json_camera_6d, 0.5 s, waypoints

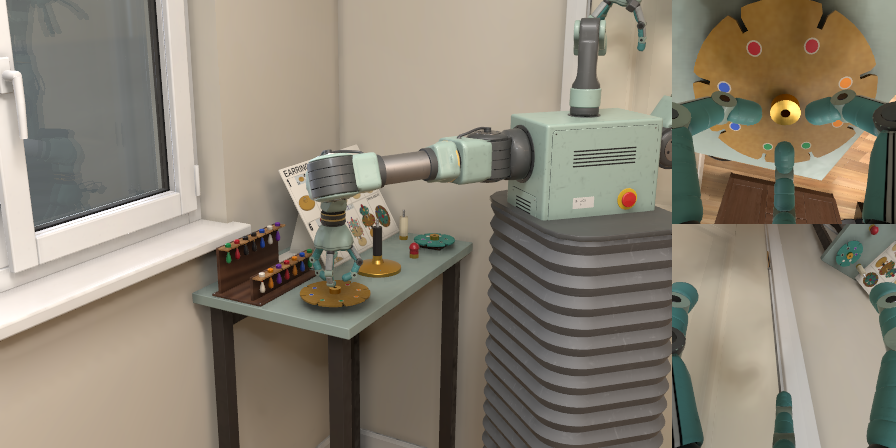R 649 -452 1926, -9 76 64, -84 -40 36, 142, tips 0 -82 147, 71 41 147, -71 41 147. L -4 142 1956, 2 96 28, 95 -11 31, 39, tips 0 27 132, 24 -14 132, -24 -13 133. Base. Camera 729, -2 -96 -28
{"right": {"position": [0.649, -0.452, 1.926], "rotation": [-0.532, 0.511, -0.675, -0.842, -0.402, 0.359], "gripper": 0.142, "thumb": [0.000, -0.082, 0.147], "index": [0.071, 0.041, 0.147], "middle": [-0.071, 0.041, 0.147]}, "left": {"position": [-0.004, 0.142, 1.956], "rotation": [-0.325, -0.260, 0.909, 0.946, -0.108, 0.307], "gripper": 0.039, "thumb": [0.000, 0.027, 0.132], "index": [0.024, -0.014, 0.132], "middle": [-0.024, -0.013, 0.133]}, "base": [0.000, 0.000, 0.000]}

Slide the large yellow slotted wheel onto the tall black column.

{"right": {"position": [0.649, -0.452, 1.926], "rotation": [-0.533, 0.510, -0.675, -0.842, -0.403, 0.359], "gripper": 0.142, "thumb": [0.000, -0.082, 0.147], "index": [0.071, 0.041, 0.147], "middle": [-0.071, 0.041, 0.147]}, "left": {"position": [-0.001, 0.169, 1.962], "rotation": [-0.329, -0.258, 0.908, 0.944, -0.108, 0.311], "gripper": 0.039, "thumb": [0.000, 0.027, 0.132], "index": [0.024, -0.014, 0.132], "middle": [-0.024, -0.013, 0.133]}, "base": [0.000, 0.000, 0.000]}
